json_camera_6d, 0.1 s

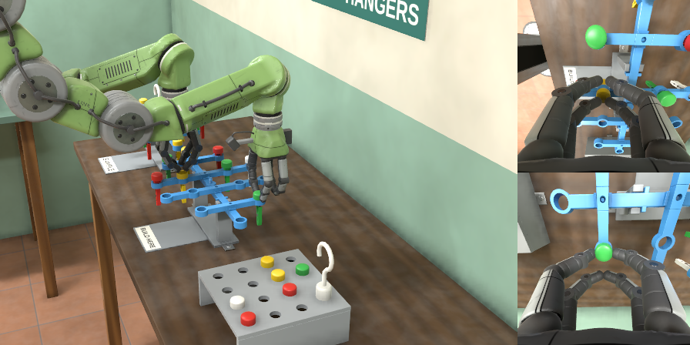R 19 39 1434, 0 91 41, -39 -38 84, 20, tips 18 -17 147, 18 18 146, -18 6 143, -18 -8 143. L -183 -22 1538, 1 91 41, 92 -17 34, 3, tips 18 9 147, 18 -9 147, -18 -10 146, -18 10 146. Base. Camera 1584, 0 -91 -41
{"right": {"position": [0.019, 0.039, 1.434], "rotation": [-0.920, 0.163, -0.356, -0.392, -0.381, 0.837], "gripper": 0.020, "thumb": [0.018, -0.017, 0.147], "index": [0.018, 0.018, 0.146], "middle": [-0.018, 0.006, 0.143], "ring": [-0.018, -0.008, 0.143]}, "left": {"position": [-0.183, -0.022, 1.538], "rotation": [-0.381, -0.369, 0.848, 0.925, -0.167, 0.342], "gripper": 0.003, "thumb": [0.018, 0.009, 0.147], "index": [0.018, -0.009, 0.147], "middle": [-0.018, -0.010, 0.146], "ring": [-0.018, 0.010, 0.146]}, "base": [0.000, 0.000, 0.000]}

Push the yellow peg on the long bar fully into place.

{"right": {"position": [0.019, 0.039, 1.434], "rotation": [-0.920, 0.162, -0.357, -0.392, -0.382, 0.837], "gripper": 0.020, "thumb": [0.018, -0.018, 0.147], "index": [0.018, 0.019, 0.147], "middle": [-0.018, 0.009, 0.144], "ring": [-0.018, -0.010, 0.144]}, "left": {"position": [-0.182, -0.023, 1.538], "rotation": [-0.381, -0.376, 0.844, 0.924, -0.162, 0.345], "gripper": 0.003, "thumb": [0.018, 0.009, 0.147], "index": [0.018, -0.009, 0.147], "middle": [-0.018, -0.009, 0.147], "ring": [-0.018, 0.010, 0.147]}, "base": [0.000, 0.000, 0.000]}
